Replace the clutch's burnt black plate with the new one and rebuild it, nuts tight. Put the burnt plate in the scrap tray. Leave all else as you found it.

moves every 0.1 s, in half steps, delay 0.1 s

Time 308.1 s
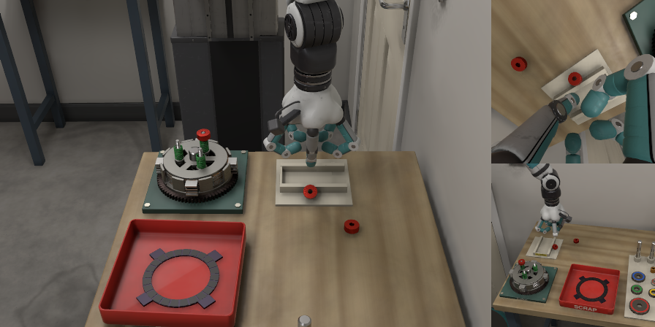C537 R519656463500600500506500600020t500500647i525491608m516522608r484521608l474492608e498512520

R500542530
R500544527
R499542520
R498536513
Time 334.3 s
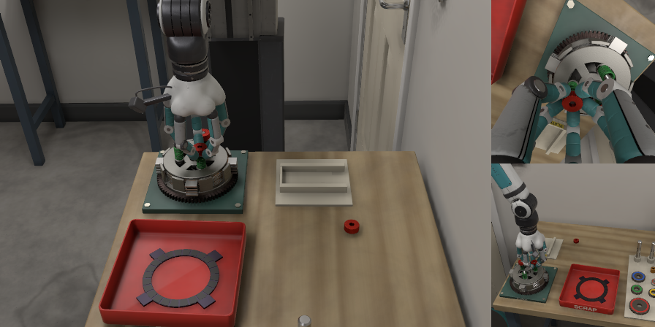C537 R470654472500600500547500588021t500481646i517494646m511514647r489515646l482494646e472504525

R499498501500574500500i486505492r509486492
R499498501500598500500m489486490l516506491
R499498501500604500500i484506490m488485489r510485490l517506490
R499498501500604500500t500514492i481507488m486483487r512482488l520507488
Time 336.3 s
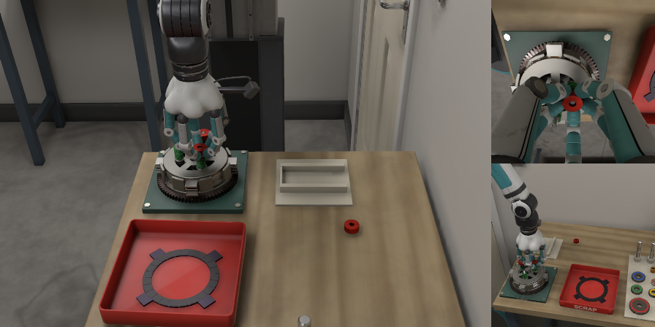C537 R470654472500600500411500454020t500482646i517494646m511514646r490515646l482494646e472504525

R498496504500604500500
R498496504500604500500
R498496504500604500500
R498496504500604500500
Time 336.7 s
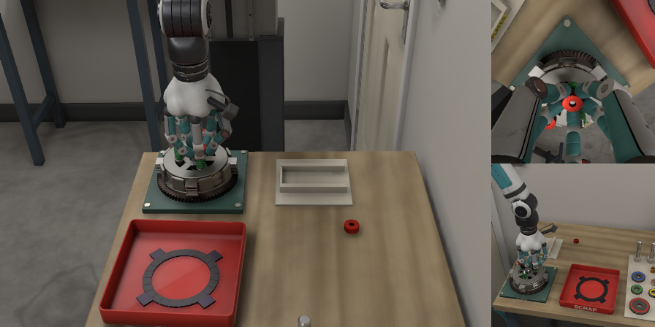C537 R470654472500600500408500540020t500482646i517495646m510514647r490515646l482494646e472504525

R498496504499604499500
R500496503499604499500
R500496503500584500500t500508496i489504494m491490493r506489494l512505494
R500496503500542500500t500501500i499500500m499499500r501499500l501500500
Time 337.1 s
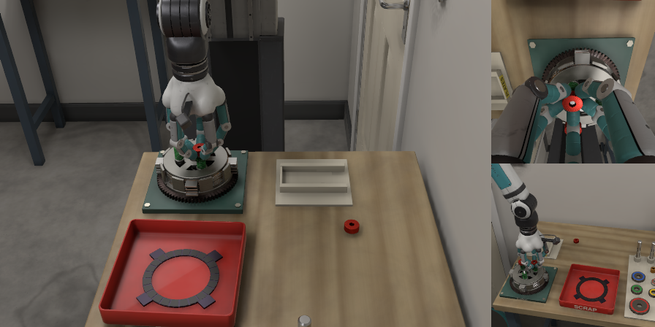C537 R470654472500600500459500591020t500482646i517495646m510514647r490515646l482494646e472504525

Rt500499500i501500500m500501500r500501500l499500500
hold
R499500501500480500500t500500499i500500499m500500499r499500499l500500499
R499500501500438500500t500499499i500500499m500501499r499500499l499500499
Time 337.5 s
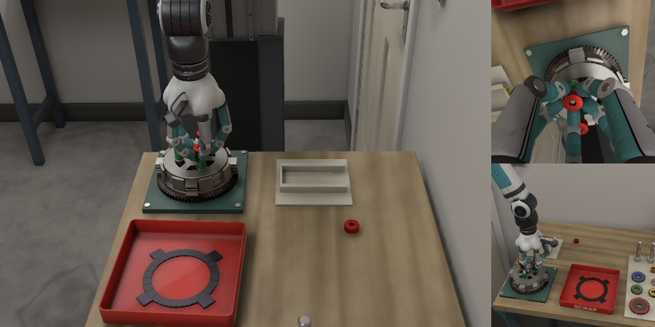C537 R470654472500600500462500592024t500480646i519494647m512515647r489517647l481493647e472504525

R500498503500406500500t500497499i502499499m501502499r498502499l497499499
R500498503500396500500
R499498501500396500500t500499500i502499499l498500500
R499498501500396500500i501500500
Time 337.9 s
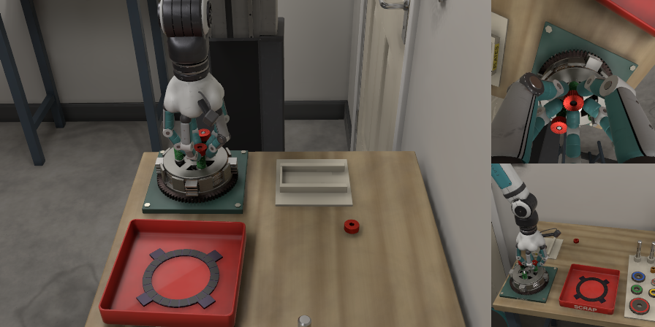C537 R470654472500600500412500547028t500477645i520493645m512517646r487518646l478493646e472504525

R497498503500396500500m501501501
R497498503500396500500t500500501i501500501m502502500r500501501
R499498501499396499500t500499501l500500501
R499498501500396500500m501501500
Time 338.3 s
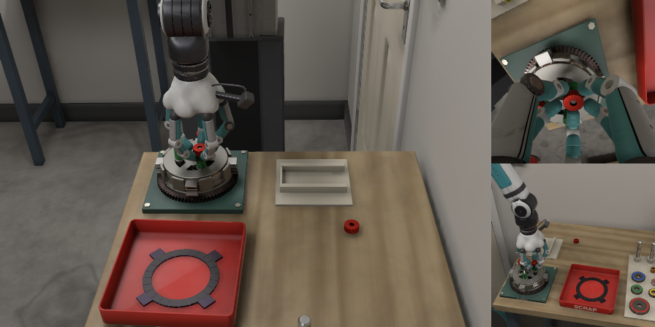C537 R470654472500600500408500460030t500477646i522493646m514519646r487519647l478493646e472504525

R497500503500396500500
R499500501500396500500
R499498501500396500500
R500498503500396500500
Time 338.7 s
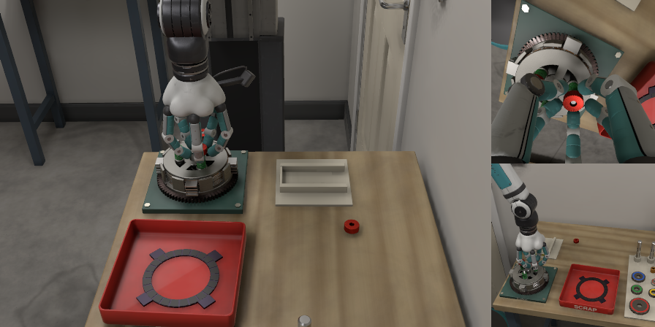C537 R470654472500600500455500411031t500477647i522493646m514519647r487519647l478493647e472504525

R500498503500398500500
R499498501500396500500
R499498501500396500500r499500500
R497498503500396500500
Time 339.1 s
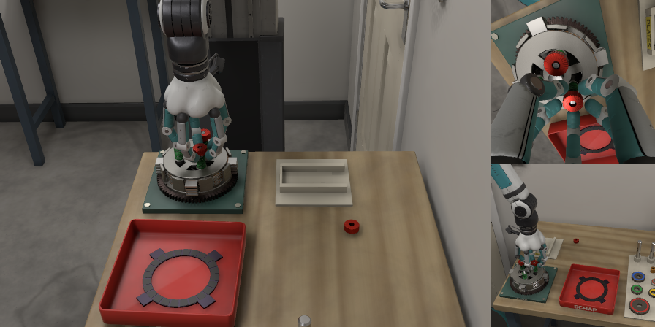C537 R470654472500600500541500409031t500477647i522493646m514519647r487519647l478493647e472504525

R497498503500396500500
R499498501500396500500
R499498501500396500500
R500498503500396500500
